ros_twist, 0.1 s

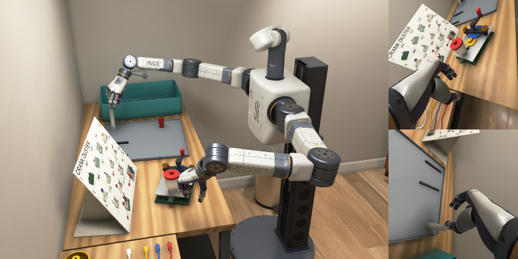R 733 -397 164, 28 -15 -95, 48 88 0, 39, tips 15 20 125, 24 74 126, 6 74 125, -10 40 66, -21 40 59. L 489 411 133, 0 0 -100, -64 77 0, 40, tips 15 -20 124, 23 -75 125, 6 -75 125, -10 -41 65, -22 -39 59. Base. Camera 677 1453 926, -16 -88 -45, -98 20 -2

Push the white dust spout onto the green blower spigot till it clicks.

right_twist: {linear: {x: 0.039, y: -0.094, z: -0.056}, angular: {x: -0.02, y: -0.04, z: -0.05}}
right_gripper: {position: 0.040}
right_thumb: {thumb_x: 0.000, thumb_y: 0.000, thumb_z: 0.000}
right_index: {index_x: 0.000, index_y: 0.000, index_z: 0.000}
right_middle: {middle_x: 0.000, middle_y: 0.000, middle_z: 0.000}
right_ring: {ring_x: 0.000, ring_y: 0.000, ring_z: 0.000}
right_little: {little_x: 0.000, little_y: 0.000, little_z: 0.000}
left_twist: {linear: {x: 0.000, y: 0.000, z: 0.000}, angular: {x: 0.00, y: 0.00, z: 0.00}}
left_gripper: {position: 0.040}
left_thumb: {thumb_x: 0.000, thumb_y: 0.000, thumb_z: 0.000}
left_index: {index_x: 0.000, index_y: 0.000, index_z: 0.000}
left_middle: {middle_x: 0.000, middle_y: 0.000, middle_z: 0.000}
left_ring: {ring_x: 0.000, ring_y: 0.000, ring_z: 0.000}
left_little: {little_x: 0.000, little_y: 0.000, little_z: 0.000}
cmd_vel: {linear: {x: 0.000, y: 0.000}, angular: {z: 0.00}}
